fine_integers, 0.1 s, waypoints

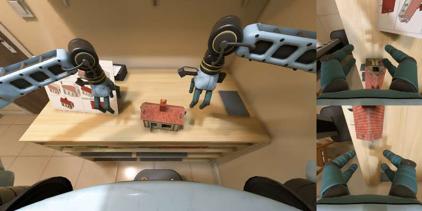R 399 -152 228, 0 1 -100, 99 -15 0, 60, tips 19 -38 131, 19 38 131, -19 37 131, -19 -38 131. L 414 208 175, 0 0 -100, 99 -12 0, 67, tips 18 42 131, 19 -42 131, -19 -42 131, -19 42 131. Base. Head 0 54. Camera 127 0 552, 59 0 -81, 0 -100 0
39918,-15241,22770,-23794,-20477,-110,5963,1860,-3778,13071,1857,3805,13114,-1857,3741,13091,-1857,-3771,13089,41393,20839,17519,-23536,-20799,38,6725,1827,4192,13065,1857,-4152,13055,-1857,-4180,13085,-1857,4159,13058,0,0,0,-8,9411

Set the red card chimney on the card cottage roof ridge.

37912,-22840,22370,-23797,-20504,20,5971,1859,-3757,13070,1857,3820,13108,-1857,3733,13087,-1857,-3808,13091,41410,20880,17503,-23463,-20827,-18,6692,1828,4214,13065,1857,-4190,13054,-1857,-4074,13083,-1857,4109,13058,-19,35,1,-117,9313
